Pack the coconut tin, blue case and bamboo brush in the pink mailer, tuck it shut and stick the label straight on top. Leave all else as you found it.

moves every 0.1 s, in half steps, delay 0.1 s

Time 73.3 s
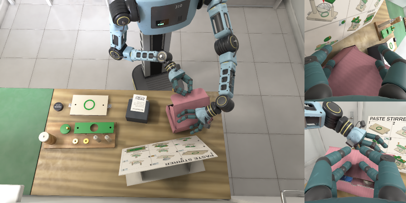C568 R546739361551510415414500449016t519484631i519516631m481516631r481484631e450756436 L545755322427563473432437537092t519553631i519446631m481446631r481554631e594713413

R502534494 L499500504497502497500
R503536492 L498500506495502496500
R503534491 L498500506495504496500
R504534489e502500494 L496500507494504494500
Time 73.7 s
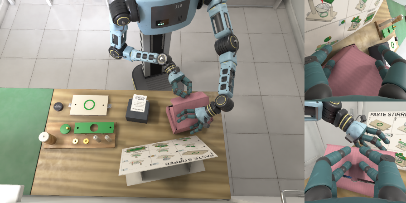C568 R546745360551510415414500449016t519484631i519516631m481516631r481484631e450756438 L545756322428564472431439539092t519553631i519446631m481446631r481554631e595713413

R504532487m500502501 L496500505494504494500
R505532485 L496502507494504494500
R502530486 L497502508494504494500
R503526491m500503502 L497502509492506491500
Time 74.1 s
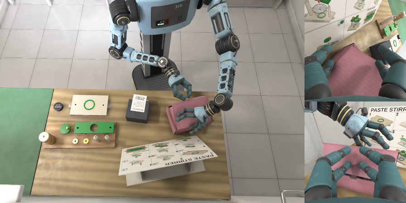C568 R547750358551510415414499449016t519484631i519516631m481515630r481484631e450756437 L545756323430565471430443543092t519553631i519446631m481444631r481554631e596714414

R501526498 L497504509489506488500m500503500
R498526506m500504502 L494506511488508485500m500503501
R498526514 L494506511486508485500
R496524518m500504501 L494506513486508485500m500503501e517498506
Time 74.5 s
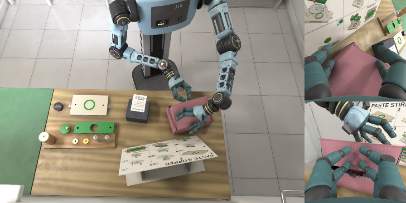C568 R547754357551510415414500449016t519484631i519516631m481515631r481484631e451756438 L544757323432567470428449548092t519553631i519446631m481445631r481554631e598714415

R496524518m500505501 L494508513484508484500
R495520515 L494508513484506484500
R496514511 L497506509487504487500
R497508508500500500500
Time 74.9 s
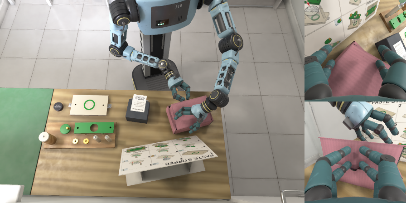C568 R546758360551510415414500449016t519484631i519516631m481516631r481484631e450756441 L543757325437570467427459554092t519553631i519446631m481446631r481555631e601714416

Lr500498501
R499500502
Rm500502501 L499502504
Rm500501501 Lr500497501
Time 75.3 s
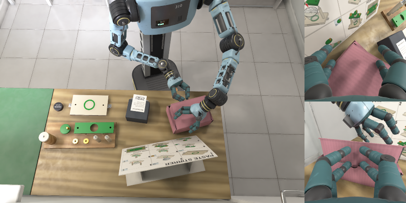C568 R546759360551511415414500449016t519484631i519516631m481518632r481484631e450756442 L543758325439571466426463556092t519553631i519446631m481447631r481556631e602714416

R497498503t500493500i500506500m500508500r500494500 Lm500501500
R490498511i500507500m500509500r500493500 L499502504491502495500r500497501
R477498520m500510500 L498502506481502494500r500496501
R450494524496502507500m500504500e451488513 L497502508470500490500
R424490521491502514500m500499499e429480512 L499500510459500489500m500500499
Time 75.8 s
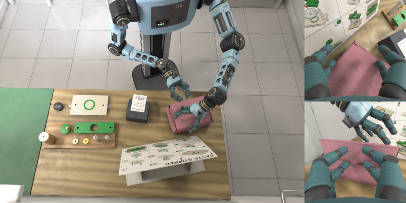C568 R544759362551511415414500449028t519478631i519522631m481526632r481478631e448756443 L543758325440570462426467559092t519553631i519446631m481447631r481556631e603715417

R402484504484506522500m500496499e413472503 L498500512454500487500m500499500r500495501
R389478485480506529500 L496504518452500486500
R387476471476508534500m500498500 L494506519452500486500m500499500r500495501
R390476468476508534500 L492508523452500486500r500495501
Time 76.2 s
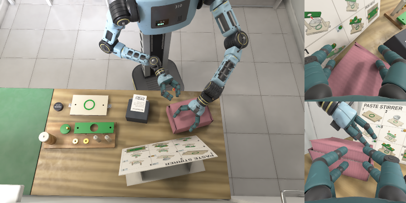C568 R529757362548510413414486451030t519477631i519523631m481524631r481477631e436752444 L543758327445564447424487563092t519553631i519446631m481446631r481555631e609718422

R410480473480506529500 L492510523454502487500
R431484479484506522500 L494510523456502488500r500496500
R460488487 L496508518469502492500
L498504512480500496500
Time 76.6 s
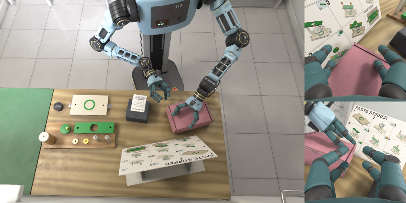C568 R515754358544508411416468456030t519477631i519523631m481523631r481477631e424746443 L542759329448553433424507564092t519553631i519446631m481446631r481551632e614722428

hold
Lr500501500
Lr500502500
Lr500503500
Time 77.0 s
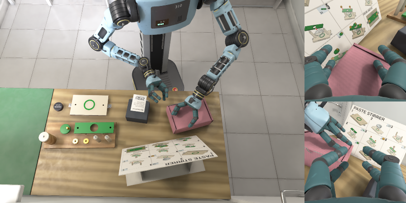C568 R514753357543507410416466457030t519477631i519523631m481523631r481477631e423745443 L542759330449550430424512564092t519553631i519446631m481446631r481550631e614725431

R499500502 L502500501r500504500
L502490501r500505499
L506476502501502498500t500494500i500505500m500505500r500497499e510482495
L525462506503504499500r500497499e528464499
L551456511506508500500t500494500i500505500m500505500r500495500
L585462515510514501500t500494500i500505500m500505500r500494500
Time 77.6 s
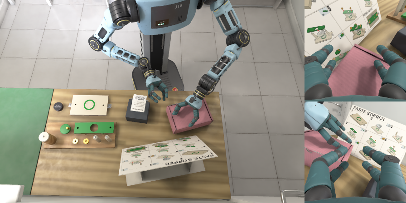C568 R514754357543507410416466457030t519477631i519523631m481523631r481477631e423745443 L543757330449550431424512564085t519549631i519449631m481449631r481550631e616723430

L609470519515518501500t500494500i500505500m500505500r500494500
L625476522517520499500t500494500i500505500m500505500r500494500
L630478522517520499500t500494500i500505500m500505500r500494500
L625478522515520499500t500494500i500505500m500505500r500494500
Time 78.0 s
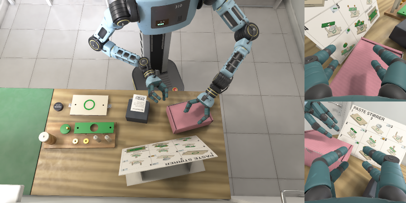C568 R514754357543507410416466457030t519477631i519523631m481523631r481477631e423745443 L557752333444555438429507571072t519542631i519454631m481454631r481544631e625715434

L615480521515520501500t500495500i500505500m500505500r500495500
L593482518511516499500t500495500i500505500m500505500r500495500
L571488515508512501500t500495500i500505500m500505500r500495500
L541492509t500495500i500505500m500505500r500495500
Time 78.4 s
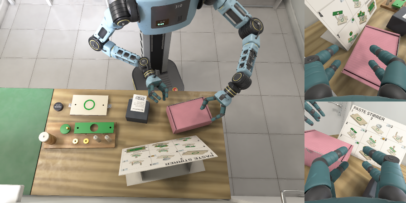C568 R514754357543507410416466457030t519477631i519523631m481523631r481477631e423745443 L576750336439560449437502578060t519536631i519459631m481460631r481538631e629712438

Lt500495500i500505500m500505500r500495500
Lt500495500i500505500m500505500r500495500
Lt500495500i500505500m500505500r500495500
L499498502501500498500t500495500i500505500m500505500r500495500
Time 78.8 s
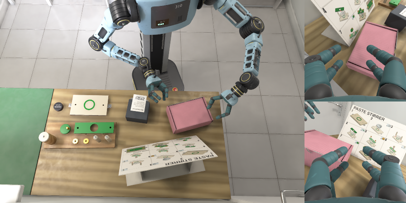C568 R514754357543507410416466457030t519477631i519523631m481523631r481477631e423745443 L581749337437561452439500579049t519530631i519465631m481465631r481532631e630712439

Lt500496500i500505500m500505500r500495500
L499498502t500496500i500505500m500505500r500495500
Lt500496500i500505500m500505500r500495500 B500501499
Lt500496500i500505500m500505500r500495500 B499508492
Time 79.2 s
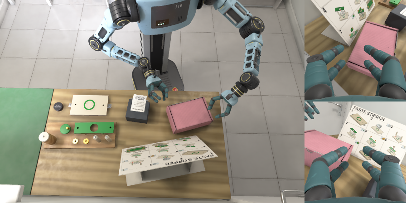C568 R514754357543507410416466457030t519477631i519523631m481523631r481477631e423745443 L581749337437561452439500579038t519524631i519470631m481471631r481527631e630712439

Lt500496500i500505500m500505500r500495500 B496520478
Lt500496500i500505500m500505500r500495500 B494535461
Lt500496500i500505500m500505500r500495500 B493547448
Lt500496500i500505500m500505500r500495500 B492556439
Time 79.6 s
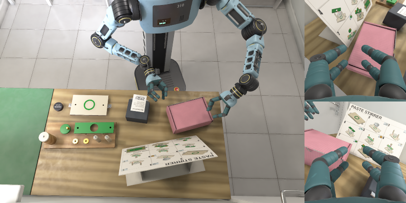C568 R513754360538507408414466462030t519477631i519523631m481523631r481477631e428745452 L579749336435562456444500583027t519519631i519476631m481476631r481521631e634712436

Lt500496500i500505500m500505500r500495500 B492560434
Lt500496500i500505500m500505500r500495500 B492560434
Lt500496500i500505500m500505500r500495500 B493555439
Lt500496500i500505500m500505500r500495500 B493547447
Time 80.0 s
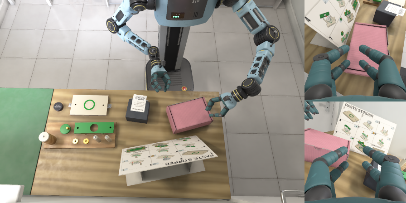C568 R516753373520507402408466479030t519477631i519523631m481523631r481477631e448745478 L576749337427561469460500592017t519514631i519481631m481482631r481515631e648712423

Lt500496500i500505500m500505500r500495500 B495536460
Lt500496500i500505500m500505500r500495500 B497523475
Lt500496500i500505500m500505500r500495500
Lt500496500i500505500m500505500r500495500
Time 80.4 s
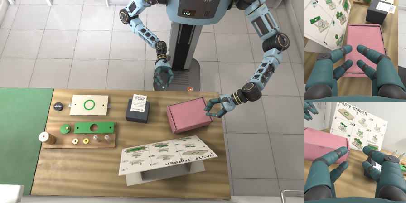C568 R519753380507507401407466491030t519477631i519523631m481523631r481477631e464745492 L574749337424561478472500596006t519509631i519487631m481488631r481510631e655712414

Lt500496500i500505500m500505500r500496500
Li500505500m500505500r500497500
Lt500499500i500502499m500503499r500498499
Lt500496498i500506497m500506497r500493497
